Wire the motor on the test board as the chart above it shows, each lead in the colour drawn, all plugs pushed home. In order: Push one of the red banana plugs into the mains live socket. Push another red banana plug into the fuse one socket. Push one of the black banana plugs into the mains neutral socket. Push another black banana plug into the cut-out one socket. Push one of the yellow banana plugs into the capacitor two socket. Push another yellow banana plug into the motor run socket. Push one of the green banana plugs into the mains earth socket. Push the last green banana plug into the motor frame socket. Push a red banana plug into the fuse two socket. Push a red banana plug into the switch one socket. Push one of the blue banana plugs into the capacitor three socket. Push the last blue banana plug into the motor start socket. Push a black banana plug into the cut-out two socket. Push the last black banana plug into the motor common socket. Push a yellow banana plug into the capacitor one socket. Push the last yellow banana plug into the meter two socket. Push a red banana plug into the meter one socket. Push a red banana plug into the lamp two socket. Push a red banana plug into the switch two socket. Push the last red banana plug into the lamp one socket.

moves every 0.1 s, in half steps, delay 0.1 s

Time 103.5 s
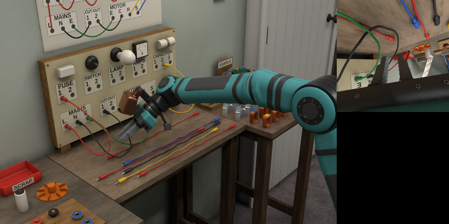C525 R455668557425560473535500406021

R458552485499470502500
R467550485499482502500
R480544487499492502500
R489536487
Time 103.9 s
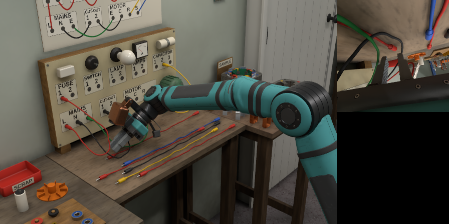C525 R448677555430560461549500413021

R496524491
R499512495
hold
R501500498
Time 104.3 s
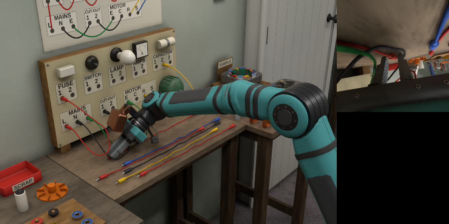C525 R447681554431560460550500413021

R501498498500500500479
hold
hold
hold
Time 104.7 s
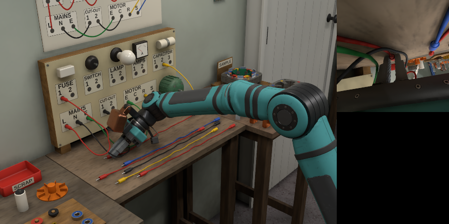C525 R447682554431560460550500413010

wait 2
R504492500
R508482502498504499500
R517462510497510498500
R526440515491520495500
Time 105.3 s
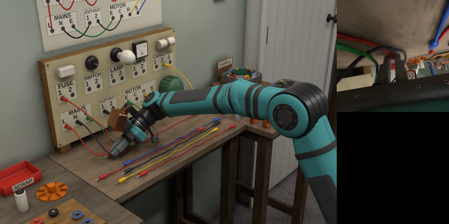C525 R447681555430560460549499413010

R531422519484530491500
R531416518476538490500
R526418516469544490500
R521424512463546490500
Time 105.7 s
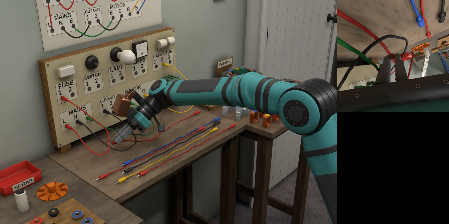C525 R452667558426559468530485406010

R513428511459548491500
R508432508456546494500
R503436507456546499500
R499438506456546502500
